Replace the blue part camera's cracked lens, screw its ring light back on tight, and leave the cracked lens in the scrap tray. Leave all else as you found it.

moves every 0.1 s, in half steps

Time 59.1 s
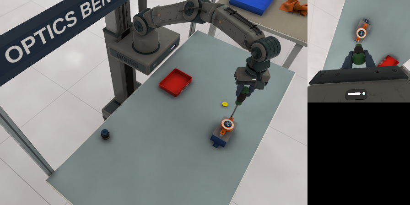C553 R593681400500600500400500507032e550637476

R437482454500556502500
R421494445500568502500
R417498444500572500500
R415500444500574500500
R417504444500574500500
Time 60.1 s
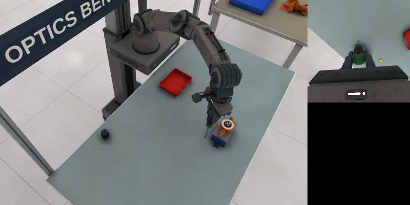C553 R560690377503600501472500596032e538644461

R483568487505556459500
R487558484503552447500
R490554479500550441500
R492552477493548440500
R490550475490546441500e460470505
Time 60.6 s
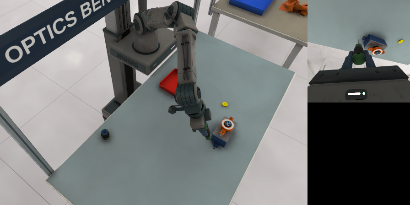C553 R557707372545589491518500598032e530635463

R490548479487540449500
R491548483487532462500
R491548494490518477500
R487548498
R481552505
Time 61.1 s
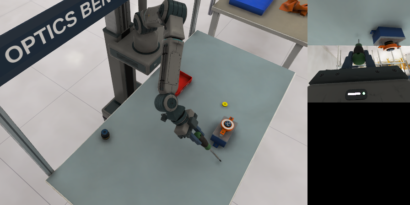C553 R554719369565571472540500592032e524634462

R470558513500500500500
R465566520500502500509
R465570518
R470574513
R475572510e493536473
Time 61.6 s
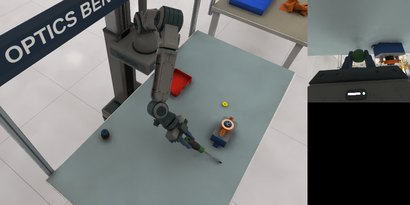C553 R546735373564571471541500591032e520638457

R481562507e498536476
R489550506
R494532503
R496518501500500500514
hold
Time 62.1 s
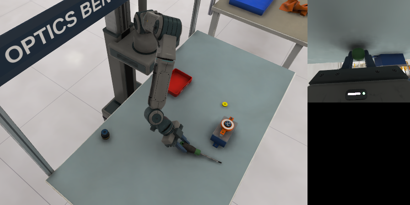C553 R544747374565571471540500591032e519645453

hold
hold
hold
hold
hold
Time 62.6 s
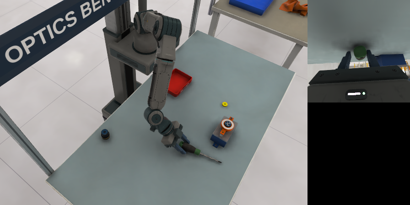C553 R543747374564571472540500592046e519645453

R496488501
R492474503
R485454507500502500500
R484440511500506502530
R496428513506518509500
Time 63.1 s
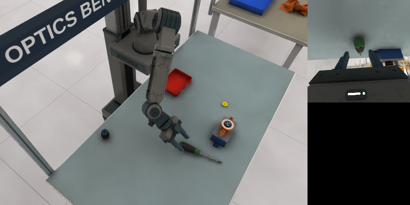C553 R541737375563572470543500590073e518639457

R517426513511532516500
R539428515516546524500
R549434516521556527500e593454589
R558442518525560526500e610480584
R562454519527560524500e625512575
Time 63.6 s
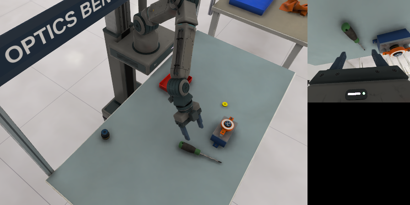C553 R551720380532587462577499564076e536626476

R571470522530562521500e627542561
R582486528532566519500e620568546
R591498533535568516500e600582525
R596502536537568512500e576586503
R596504536538566507500
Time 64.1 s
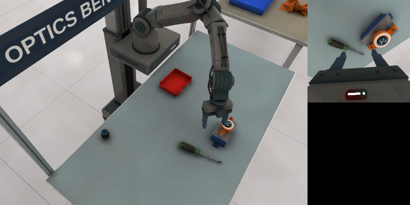C553 R573717387503598480599500512076e562641485

R596504536537564502500
R581502530532556498500
R559500522524542496500
R533500512514524498500
R515500505506510497500
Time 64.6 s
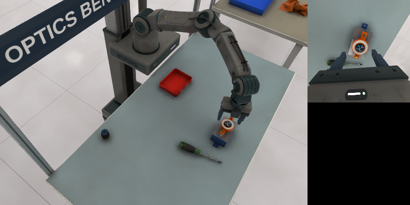C553 R588717393499600500597501476076e565654478

hold
hold
R500502500
R500512500
R502526502
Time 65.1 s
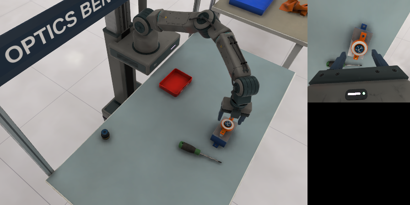C553 R589719393500600500597500476076e565654477

R502542502
R502550502
R502542502
R500526500
R500510500
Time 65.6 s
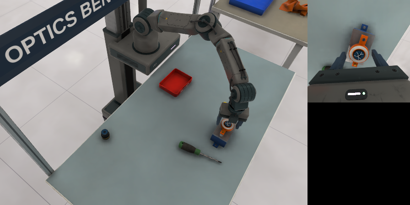C553 R589728393500600500597500476076e566658477

hold
R500500500
R500500500500500500473
hold
hold
hold
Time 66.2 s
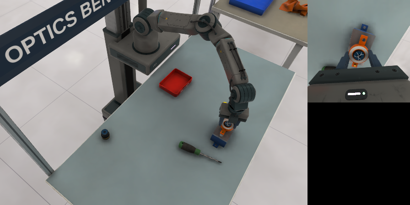C553 R589729393500600500597500476053e566658477

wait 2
R500494500
R500490500e502502502
R500488500
R500492500
R500492500
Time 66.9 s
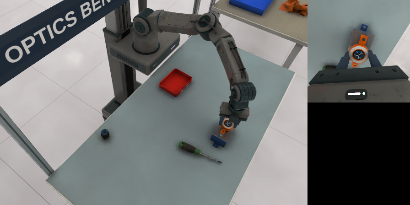C553 R589727393500600500597500476053e566658478

R498488500
R496470501
R492450503
R475448510
R455460520
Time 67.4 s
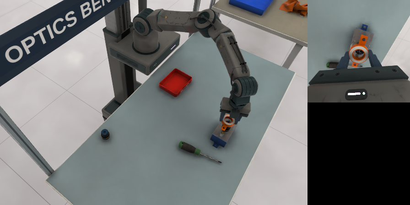C553 R587719394500600500597500476053e565653479

R430482531e501450540
R418500539e502450544
R419528537e502466536
R432552530e504484522
R449576523e507504507
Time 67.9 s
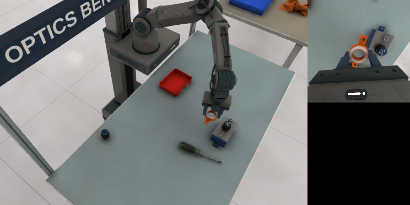C553 R569721402500600500597500476053e565643488

R460588517e510516498
R470592513e511526492
R477582510e510528488
R487566506e508526488
R494550503e506522489
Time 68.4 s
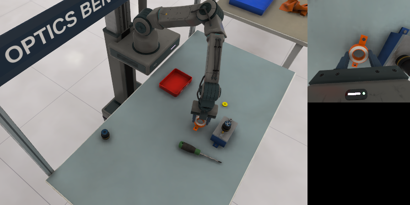C553 R562742405500600500597500476053e568649486

R498536500e505518491
R500526500
R500516500
R500510500500500500523
hold
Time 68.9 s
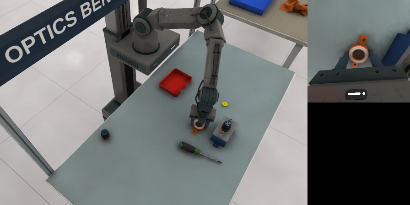C553 R562748405500600500597500476074e568652484

hold
hold
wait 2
R500490500
R500478500
R502454500
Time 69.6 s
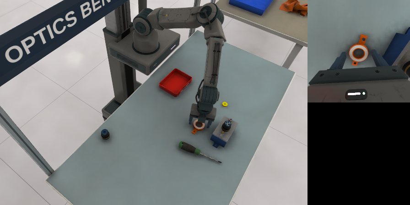C553 R562746405500600500597500476076e568651485

R506436497500500500474
R517418493e493470516
R525412490e494476513
R536410484e493480507
R541416480e492488499
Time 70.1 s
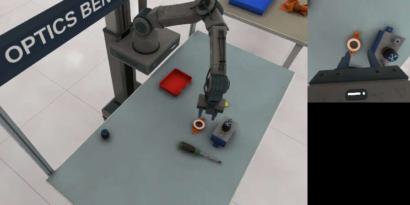C553 R568725403500600500597500476050e566644488

R556434474e494504489
R568458470e498522476
R579482466e500540465
R579494466e499548458
R564500472e497544462
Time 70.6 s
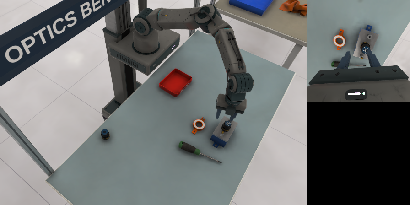C553 R585717395499600500597501476050e565650481

R543500480
R521500490
hold
R500500500
hold
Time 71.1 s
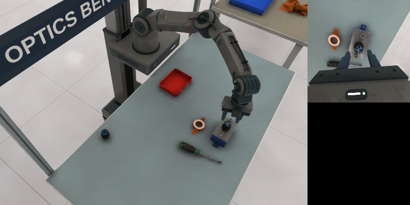C553 R589717393500600500597500476050e565654478

hold
R500514500
R500528500
R500546500
R500550500
R498542500
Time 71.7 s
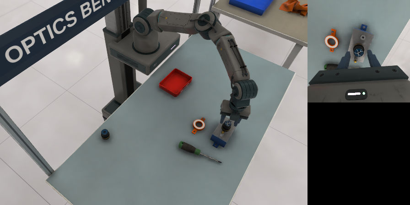C553 R589725393500600500597500476050e566657478

R498528500
R500512500
hold
hold
R500500500500498500477
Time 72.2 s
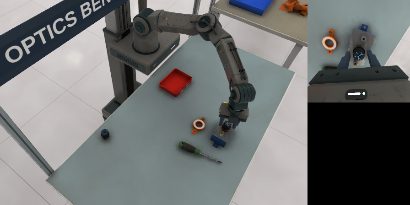C553 R589729393500600500597500476050e567658477

hold
R500500500500500500500
hold
hold
hold
R500488500
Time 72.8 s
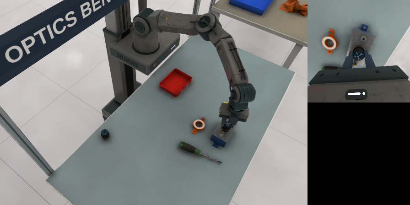C553 R589729393500600500597500476031e567658477

R498472502
R494452509500506500500
R483440521500514500500
R467440542500528500500e509446553
R450446564500542500500e515436574
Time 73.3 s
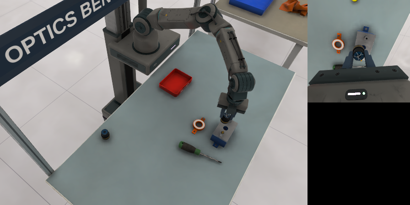C553 R585717399500600500593500463031e566650483

R439454580500554502500e514432589
R432458585500558502500e506434590
R428470588502558502500e504444589
R430480588502558502500
R430490588500558502500
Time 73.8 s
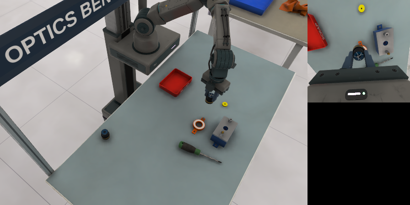C553 R568709420501600500564500424031e568635505

R430496588500556502500e500466581
R429500590500556502500e499474577
R430504588502556502500e501482573
R433516583500558502500e504492566
R435532581500558502500e508502557
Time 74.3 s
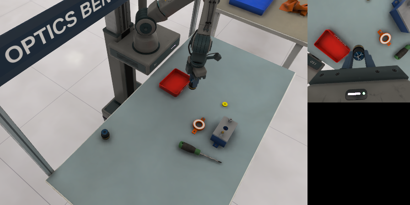C553 R551711442501600500521499402031e568628524

R439552578500560502500e516514546
R440564574502560502500e522524535
R443570569500558502500e525528526
R447568566500554502500e522528519
R459552554500542500500e516522511
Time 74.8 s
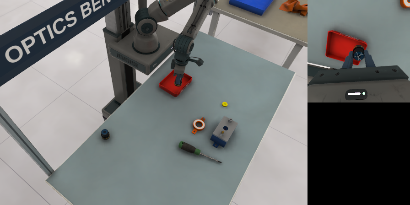C553 R537727460500600500472500404031e572633532

R472534535500528500500
R486516515500514500500
R495506505
hold
hold
hold
